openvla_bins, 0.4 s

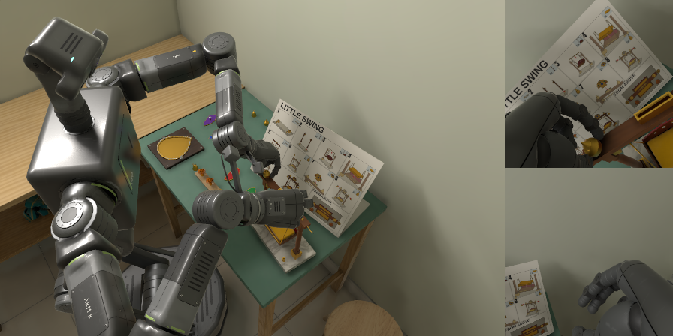R 83 72 817, 21 10 97, 98 -5 -21, 22, tips 15 28 125, 24 65 126, 7 65 125, -10 40 66, -22 39 60. L 40 17 1100, 0 64 77, -84 41 -35, 0, tips 2 -37 124, 28 -60 125, 7 -44 70, -10 -42 62, -22 -41 56. Base. Camera 1110, 0 -63 -77

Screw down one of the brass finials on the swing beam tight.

128 128 128 128 128 128 58 128 128 128 128 128 128 128 128 128 128 128 128 128 128 128 128 128 128 128 128 128 35 140 134 128 116 122 128 128 128 128 128 128 128 128 128 128 128 128 128
